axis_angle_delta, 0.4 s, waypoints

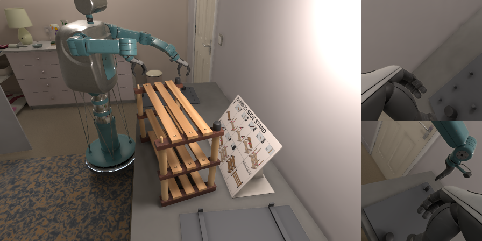R 330 24 192, -1 0 -100, 89 47 -1, 44, tips 14 17 124, 22 76 125, 4 75 125. L 657 160 142, 0 1 -100, -98 -20 0, 43, tips 15 -18 124, 22 -76 126, 4 -75 125. Base. Camera 678 -1453 767, -2 83 -55, 100 3 0

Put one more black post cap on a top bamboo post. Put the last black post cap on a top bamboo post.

right position: 0.5 -0.1 -12.7; rotation: 0.39 -0.58 -0.72 0.7; gripper: 4.3; thumb: 0.1 0.1 0.0; index: 0.0 -0.1 0.0; middle: 0.0 0.0 0.0
left position: 0.5 -0.4 -7.7; rotation: -0.60 -0.46 -0.65 0.8; gripper: 4.3; thumb: 0.0 0.1 0.0; index: 0.0 0.0 0.0; middle: 0.0 0.0 0.0
base: 0.0 0.0 0.0
